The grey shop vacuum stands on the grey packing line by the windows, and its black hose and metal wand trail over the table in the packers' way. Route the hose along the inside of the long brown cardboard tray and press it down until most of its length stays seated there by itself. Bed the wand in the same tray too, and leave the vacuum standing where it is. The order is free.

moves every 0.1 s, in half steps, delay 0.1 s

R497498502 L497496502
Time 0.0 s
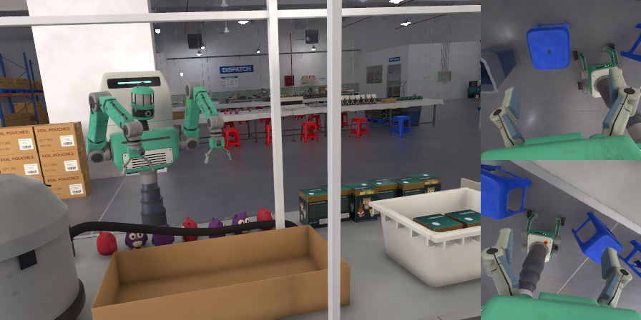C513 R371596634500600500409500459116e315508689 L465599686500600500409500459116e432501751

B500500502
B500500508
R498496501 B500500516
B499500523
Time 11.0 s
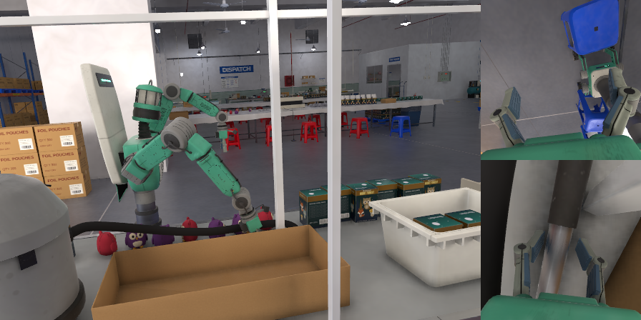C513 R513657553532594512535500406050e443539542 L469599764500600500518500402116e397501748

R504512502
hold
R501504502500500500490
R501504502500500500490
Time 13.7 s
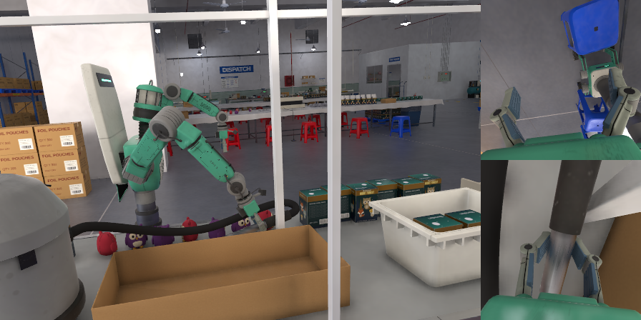C513 R513637555541590514534499406031e433528541 L469599764500600500518500402116e397501748

R481390504507500480500
R483420503504500484500
R488450503504500491500
R491464501503500494500
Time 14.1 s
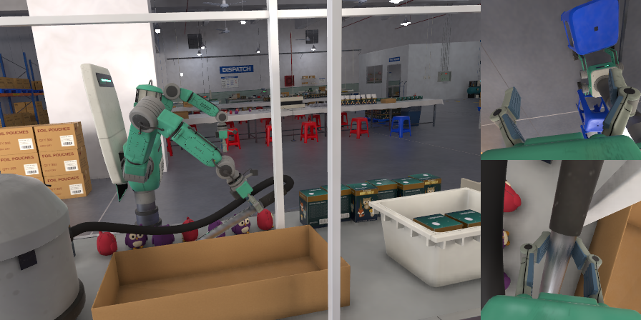C513 R511618556553583516534497406031e418519539 L469599764500600500518500402116e397501748

R491464501503500494500
R489462502501500495500e481490504
R489462504501498495500e489480520
R489462504503498494500e494472534
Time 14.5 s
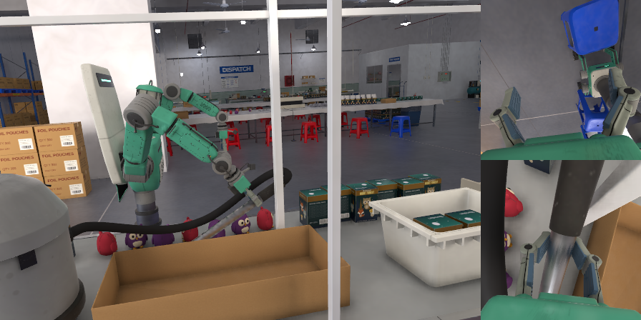C513 R511612556557581517533497406031e413516539 L469599763500600500518500402116e397501748

R489464502503500494500e498468540
R488462500501500495500e501468546
R489460502501498495500e501470548
R490460503503498494500e502472550
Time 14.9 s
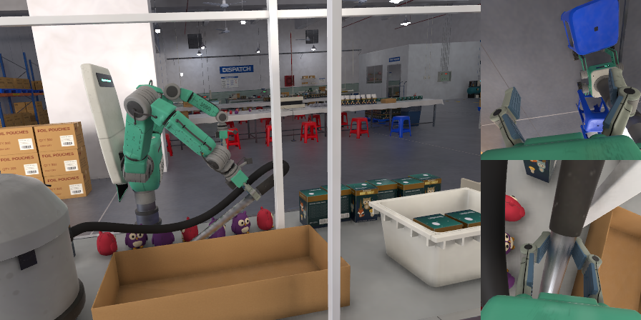C513 R510606556560578518533496406031e411509548 L469599764500600500518500402116e397501748

R489460502502500492500e503474552
R491460501502500492500e502476547
R491460501502498492500e501480546
R487442501503498489500e499472570
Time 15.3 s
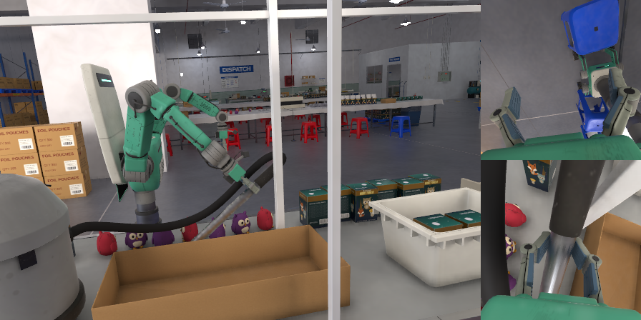C513 R509599556565574519532496405031e410503558 L469599764500600500518500402116e397501748

R479410501504500484500e493462606
R475386501504500479500e490462622
R473382497504500479500e491474614
R471386494505500481500e492484600
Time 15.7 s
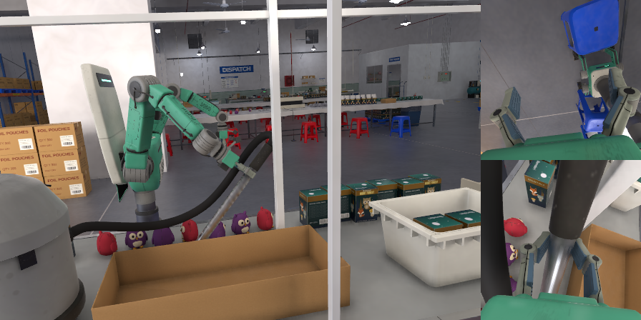C513 R506581556574564520531494405031e406496577 L469599764500600500518500402116e397501748

R470388492507500480500e493492587
R472388491507500480500e492496574
R471388489505500481500e492500561
R473390486505502481500e493500548
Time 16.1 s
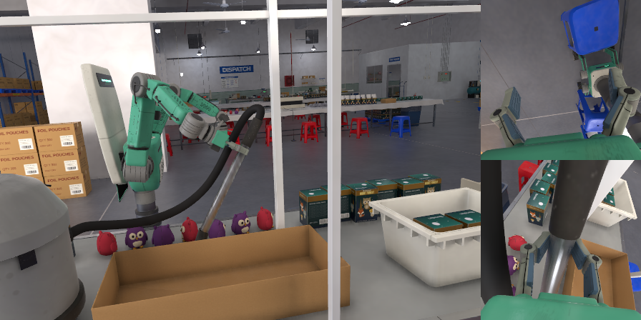C513 R500558554583551522529494405031e403493596 L469599764500600500518500402116e397501748

R474394480505502481500e496500533
R478412478505502485500e505502520
R483434482504502491500e515506517
R489460490501500495500e516506511
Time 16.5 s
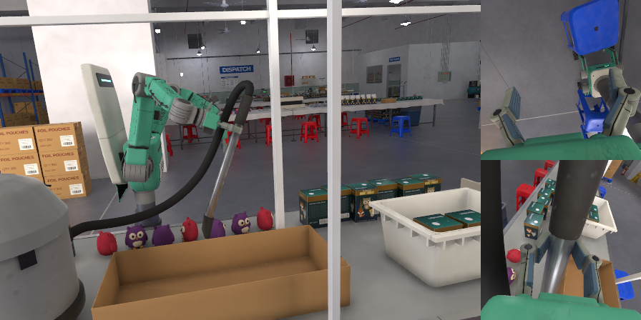C513 R496538549589539522527494404031e401493604 L469599764500600500518500402116e397501748

R494480497501500497500
hold
hold
hold
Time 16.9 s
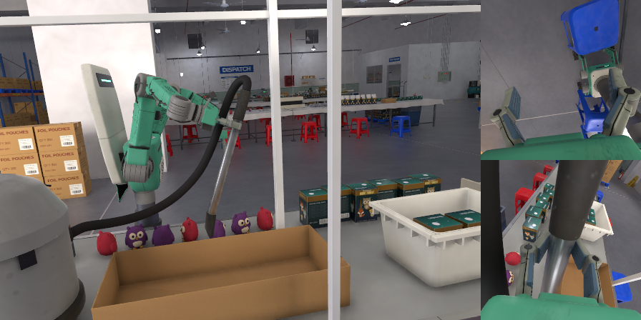C513 R496536548590537522527493404031e402494605 L469599763500600500518500402116e397501748

R496470500503500498500e514504508
R497448495504500495500e526508513
R502434483504502495500e538512510
R504432467504504495500e550514498
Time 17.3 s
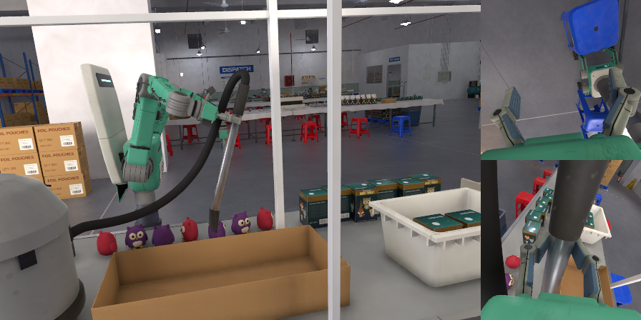C513 R497529547591534523527494404031e405495607 L469599764500600500518500402116e397501748

R508446442502506496500e569520480
R511466417502508499500e569522455
R514482401503510501500e552516430
R512490393503512501500e534512420
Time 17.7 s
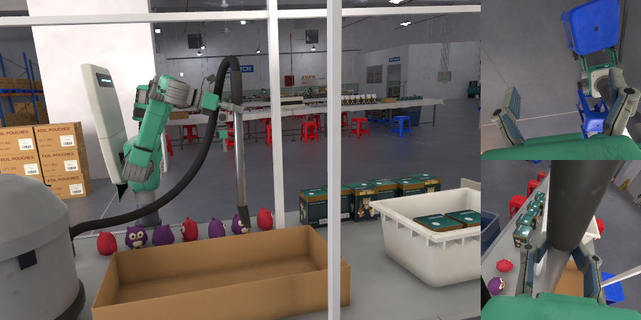C513 R500520532592533519522495403031e417498602 L469599764500600500518500402116e397501748

R506494392499512503500e527516417
R504500396498512504500e524520419
R501514400497514506500e524524426
R495530401498516508500e524526430
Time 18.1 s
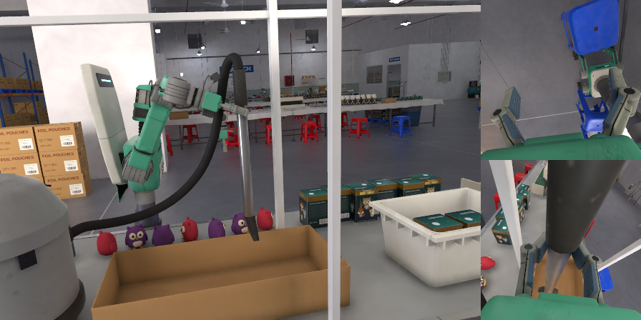C513 R504521508592537511514494401030e424502585 L469599763500600500518500402116e397501748

R489540402496516509500e524530435
R484546405495516512500e525534436
R484554417495514515500
R483562431495514515500
